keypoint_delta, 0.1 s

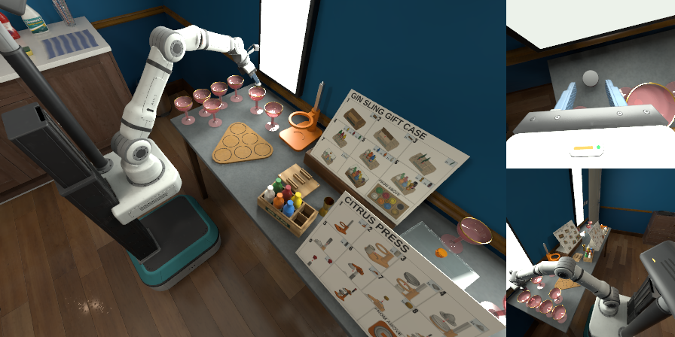R 7 728 1191, 42 88 23, 48 0 -88, 54. Base. Camera 857, 0 79 62, 100 0 0

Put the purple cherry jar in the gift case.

R500500498500499502500500502 B500500500
